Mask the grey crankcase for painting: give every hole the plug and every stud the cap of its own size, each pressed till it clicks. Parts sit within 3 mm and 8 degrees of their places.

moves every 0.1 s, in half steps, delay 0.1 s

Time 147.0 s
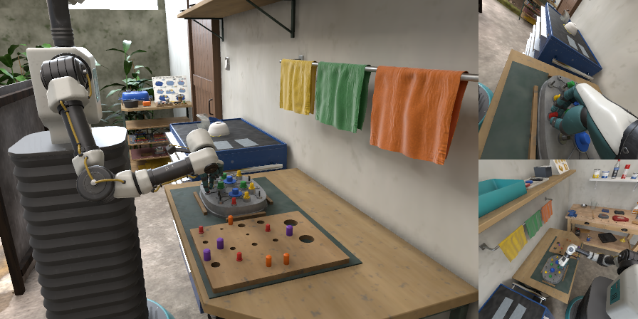C518 R466617533501600507515493599007t515534625i524557625m506555625r490541560l478541554e398590474

R499466479500498500500t500493500i500508500m500510500r500500502l501499502
R498466456t500496500i500506500m500508500r500498503l501499504
R498474428t500499500m500504500r500498503
R495482408500498500500r500499503l500499504
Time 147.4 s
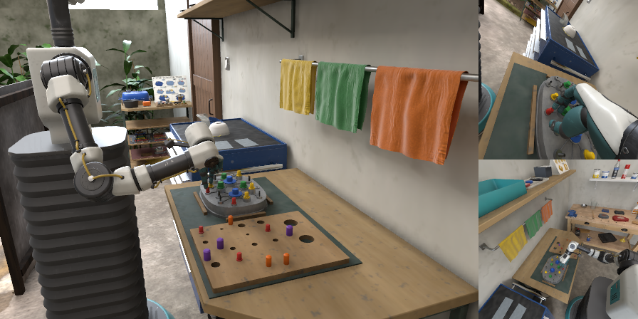C518 R466611527502600507514493599022t515528625i524564625m506565625r490540562l479540556e399586469

R495490397l500500502
R495498394500498500500r500500502l500500502
R497506395499498501500r500500502l500500501
R498510400499498501500
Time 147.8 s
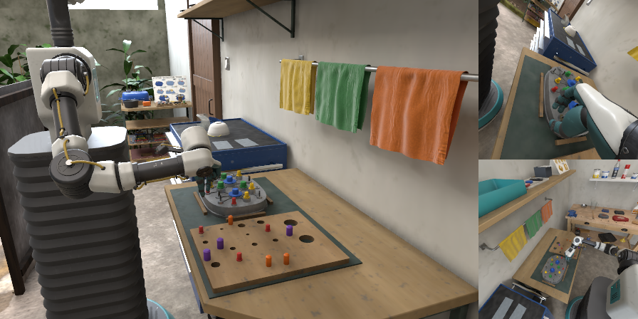C518 R465610505501600507513493599021t515529625i524565625m506565625r490540564l479539559e395573450

R498514405500498500500r500501501
R498518414
R498520428499498499500
R498518445
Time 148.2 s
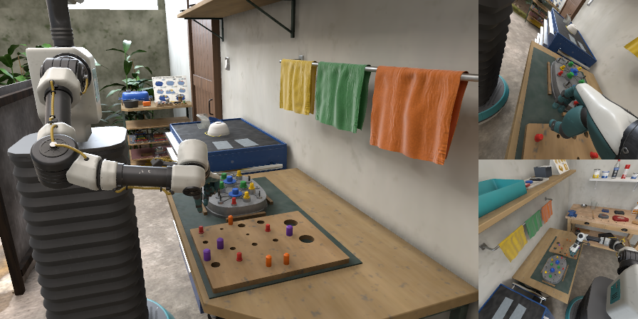C518 R465614483501600507511492599021t515529625i524565625m506565625r491540566l479539559e391560439

R498514465
R499512479499498501500
R500508492
R500506500
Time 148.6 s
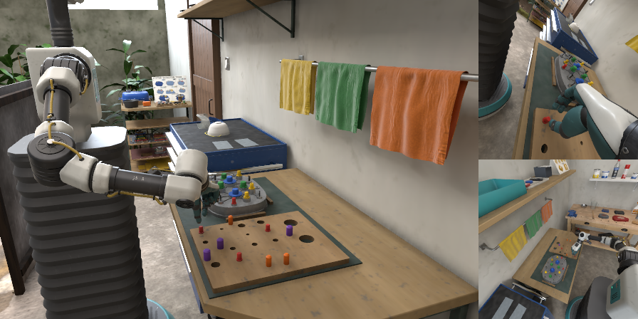C518 R465617478501600507510493599021t515529625i524565625m506565625r491540566l479539559e390560439

hold
hold
hold
R499510501
R499522501
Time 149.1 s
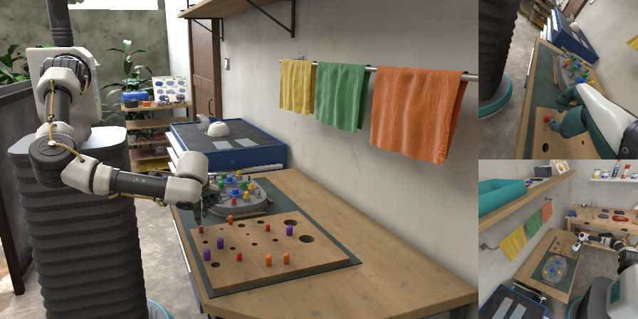C518 R465618478501600507510493599021t515529625i524565625m506565625r491540566l479539559e391561440

R499530501
R500526503
R500520503
R499516501t500506499i500495500m500496500
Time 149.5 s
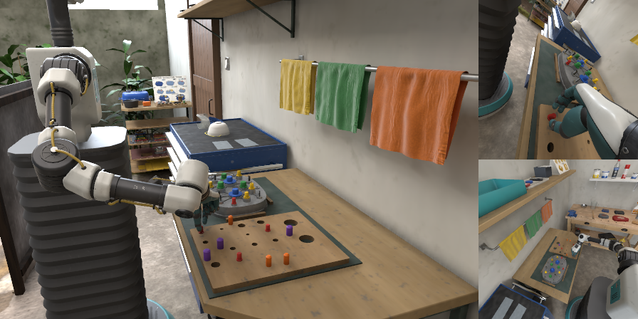C518 R465624478501600507510493599021t515529625i524565625m506565625r491540566l479539559e391566443

R499510501
R499504501t500506500i500495500m500496500
Ri500495500m500496500
Rt500503500i500495500m500496500
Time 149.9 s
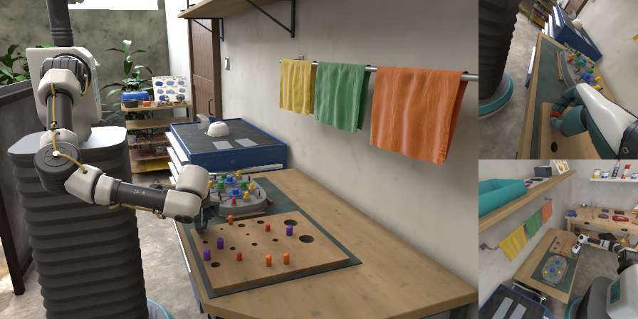C518 R465626477501600507510493599011t515534624i524560625m506561625r491540566l479539559e390567444

Rt500504500i500495500m500496500
Rt500505500i500495500m500495500
R500496503t499500500m500501500
R500486503t500504498i499498499m500498499
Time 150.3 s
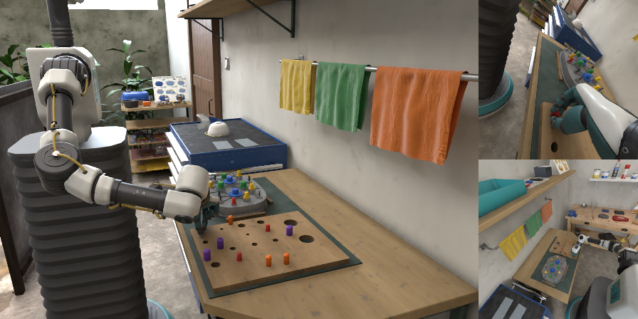C518 R465626477501600507510493599006t515536625i524556626m506557626r491540566l479539559e390567444

R501476504t501509496i498497498m500497497r500500498l500500498
R511464520t502511496m500495498r500500497l501500497
R526456542t501508498m500496499
R541452564m500496499r500500497l501501497
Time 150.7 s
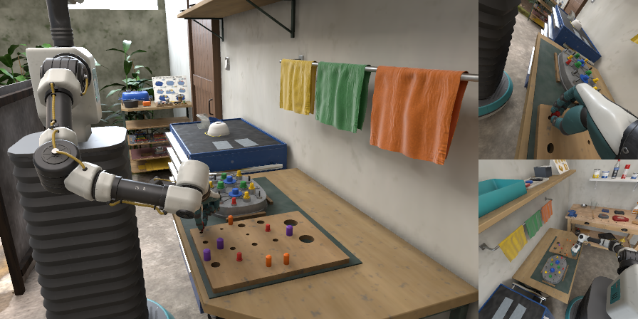C518 R466622479501600507510493599004t515537624i523555625m506557625r491540564l479539558e391565443

R551450579r499500497
R555454586l500500498
R557458588r500500497l500500498
R558462589
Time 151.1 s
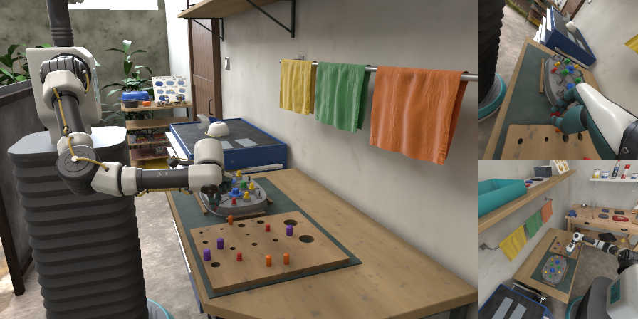C518 R476613494501600507510493599004t515537624i523555625m507557625r490540561l479540555e401572452

R557466590r500501497l500501498
R557472590
R558476592
R560482593m499495498r500501499l500501499
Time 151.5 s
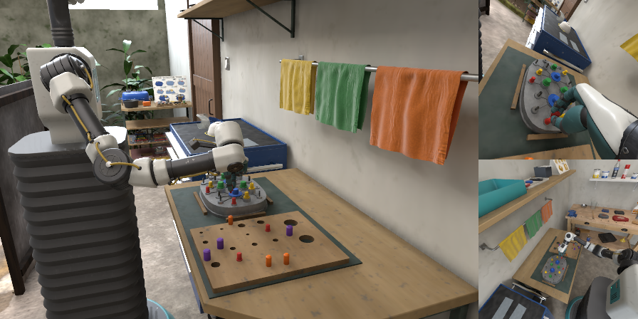C518 R488607512500600507510493599004t515537624i523555625m507557625r490541558l478541553e415577470

R558488595t501509497m499495497
R555498589t501510496i499495498m499494497r500501499l500501499
R551504582r499501499
R541512566l500500499
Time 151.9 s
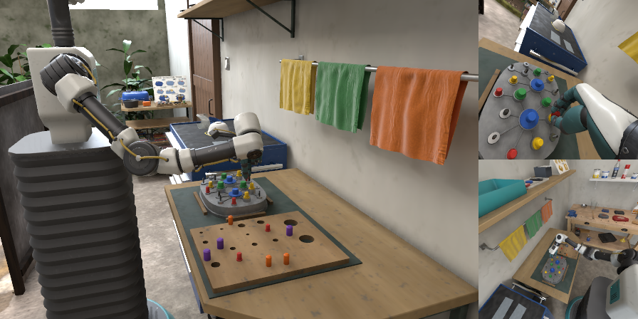C518 R501605531500600507510493599004t515537624i523555625m506557625r490542557l478542552e428575489

R531516554t501510497r500501499
R518514535
R511510523
R504506510
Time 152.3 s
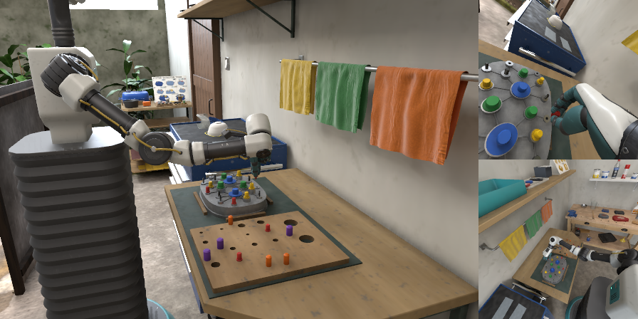C518 R508608543500600507510493599003t515537624i523555625m506557625r490543556l478542551e434571499

R499504504
R497502500
hold
R499498501
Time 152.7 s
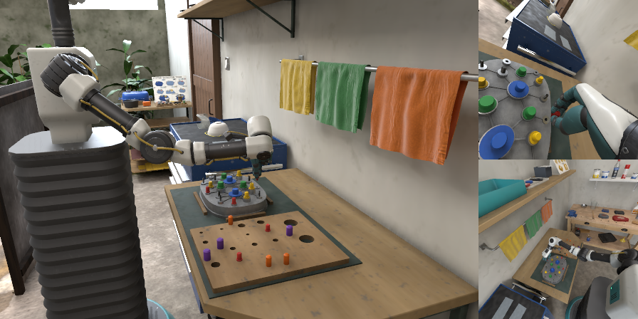C518 R509610544501600507510493599003t515537624i523555625m506557625r490543556l478542551e434571500

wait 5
R496496501
Rt500510497
hold
hold
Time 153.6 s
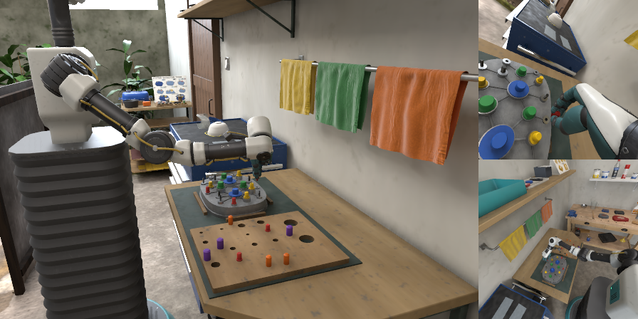C518 R509610544501600507510493599003t515537624i523555625m506557625r490543556l478542551e434571500

R494508500
R493518499
R493524499
R496520501
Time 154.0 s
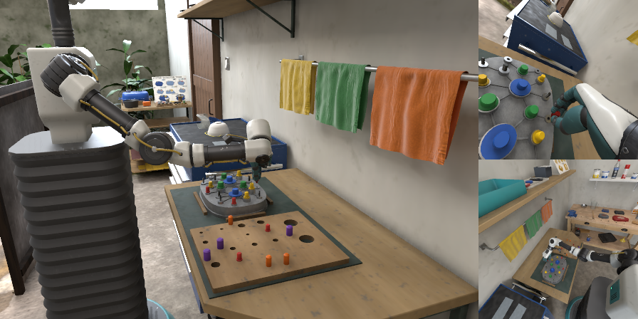C518 R508613544501600507510493599003t515537624i523555625m506557625r490543556l478542551e434572500

R497516503
R497512503
R497510500
R497506500
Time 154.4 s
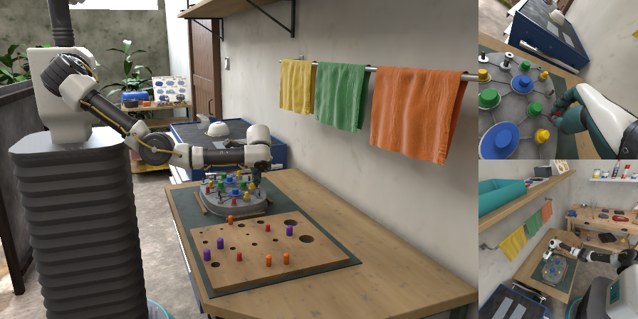C518 R508617544501600507510493599003t515537624i523555625m505557625r490543556l478542551e433572501

R497502500
hold
hold
hold
R496504501t501514495i499494498m500493496
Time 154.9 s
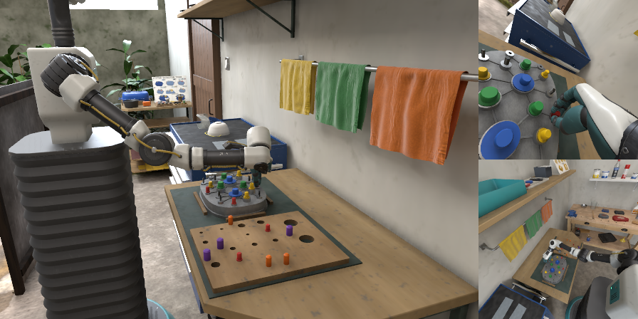C518 R508618544501600507510493599003t515538624i523555625m505557625r490543556l478542551e433572501

R497512500t501515494m500492496
R496518499i499493497
R494524497i499494498
R496532496
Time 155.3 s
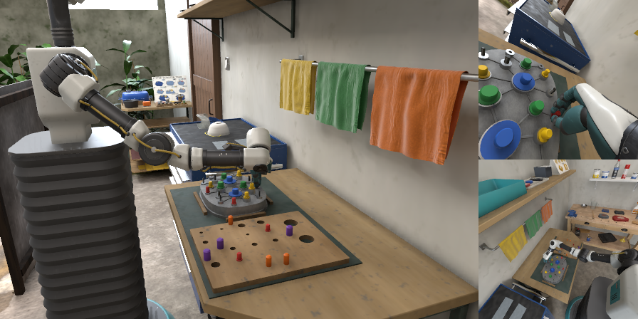C518 R509619544502600508510492599002t515538623i524554625m506557624r490543556l478542551e433572501

R496536496t502515495i498494498m500493498
R496536496
hold
hold
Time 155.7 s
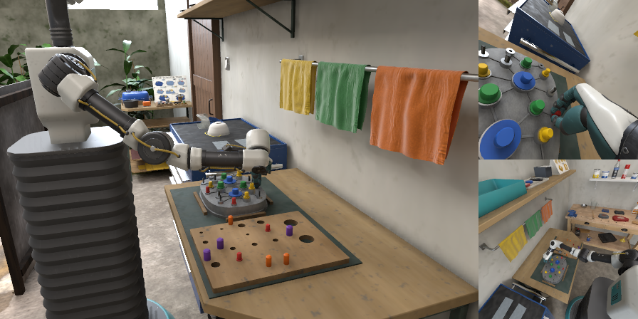C518 R509620544503600508510491599002t515538623i524553625m506557623r490543556l478542551e434572501

R496518499t501511497i499496499m500494500
R496504501t501508498i499497499m500496500
R496494501t501506498i499497499m500496500
R494486503t501505499i499498499m501497500r500500501
R496484504t501504499l501500501
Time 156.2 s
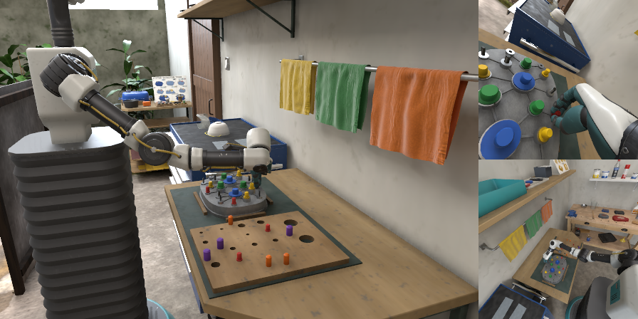C518 R509619543501600507510493599003t515538624i524554625m506558624r490543556l478542551e433572501

Rt500503499i499498499r500499502l501499502
Rm500497499r500499503l501499503
R496490501t500503499i500499500
Rr500499502l500499502
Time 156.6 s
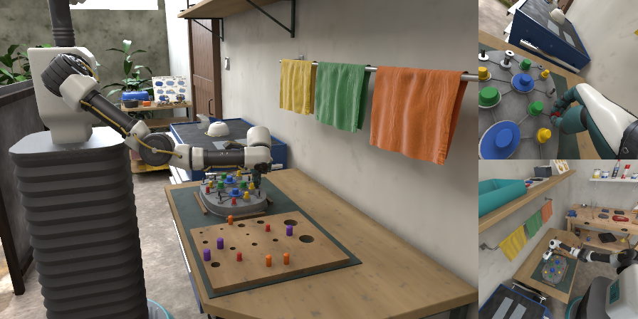C518 R508618544501600507510493599005t515537624i523555625m507558626r490542558l479541553e433573501

Rr500499502
Rt500502500m500498499r500500501
R497492500t500501500i500500499m500499500
R497490500500502500500t500499500i500501500m500501500r500501499l500501499
R496482501500504500500t500497500i500504500m500503500
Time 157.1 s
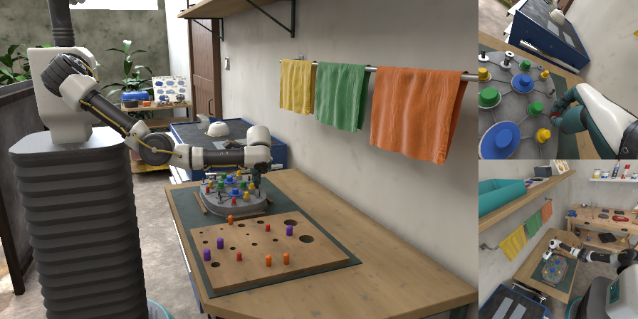C518 R508618544501600507510493599006t515536625i524555625m507559626r490541560l478540554e433573501

R496474499500506500500t500495499i500506500m500505499
R499458487500508500500t500493500i500509500m500506499r500500502l501499502
R500446469500510500500t500495500m500504499r500499504l501498503
R503450441500512500500r500499504
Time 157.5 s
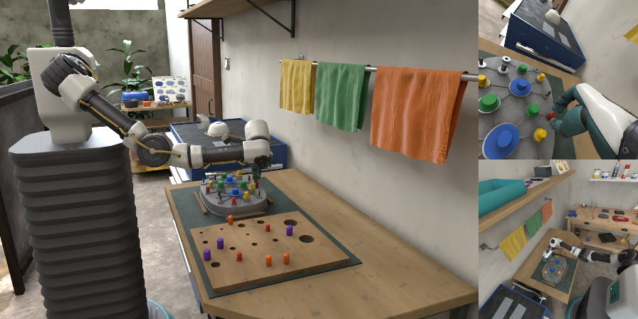C518 R509611542501600507515493599018t515531624i524562625m507565625r490542561l479540555e433573499

R503464415500514500500r500498503l500499503
R504482397500514500500r499500502
R504496394500514500500m500499500r500500502
R505506395500516500500r500500502l500500501
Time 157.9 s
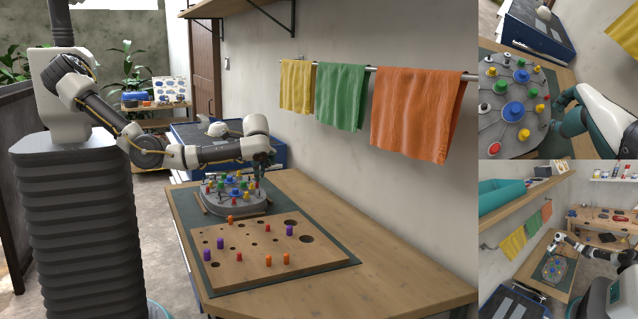C518 R510606523502600507525493597021t515529624i524565625m507565625r490540564l479539558e431571488

R507510397500516500500l500500501
R505518395499516499500
R504520397499516499500
R503524401499514501500
